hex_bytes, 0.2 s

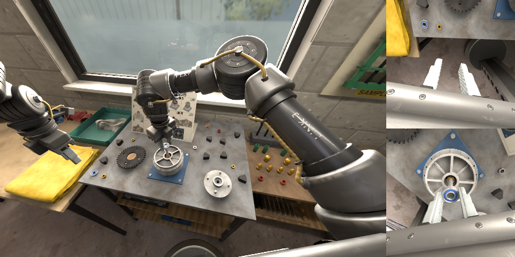R -123 443 374, 0 100 0, 63 0 78, 31. L -405 364 250, 0 100 0, 93 0 -38, 33. Base. Head -7 43. Camera 615, 0 68 74, 100 0 0

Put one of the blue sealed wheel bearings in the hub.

7FB7F5879800800800FD8800800800800800800B34800800800800800
